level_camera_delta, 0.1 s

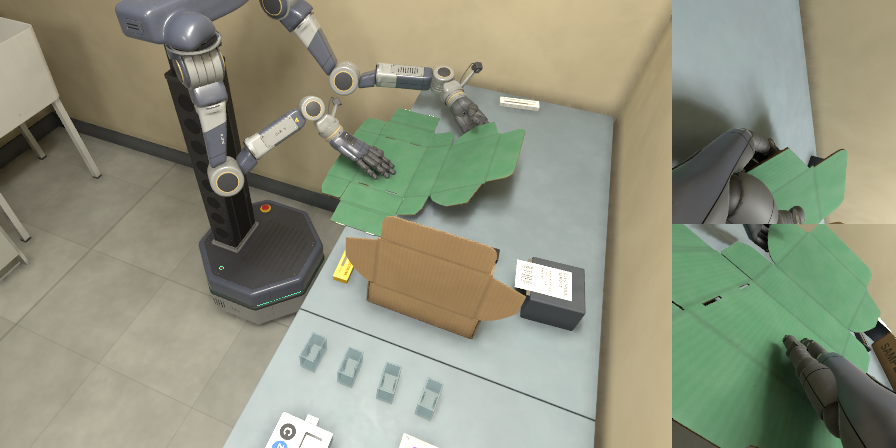R 69 932 1049, 13 99 -6, 91 -14 -38, 32, tips 56 104 74, 26 145 95, 4 157 97, -18 147 95, -39 121 88. L 408 796 1074, -4 -26 -96, -70 -68 21, 38, tips 15 -21 124, 21 -75 125, 4 -73 125, -12 -74 122, -28 -76 109. Base. Camera 1783, 0 74 67, 100 0 0

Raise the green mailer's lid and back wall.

R497510501503500506485t500500500i500498503m500495505r500498502l500502497 L480473511494518477501t500502500i500501500m500498500r500499500l500499500 B500500500
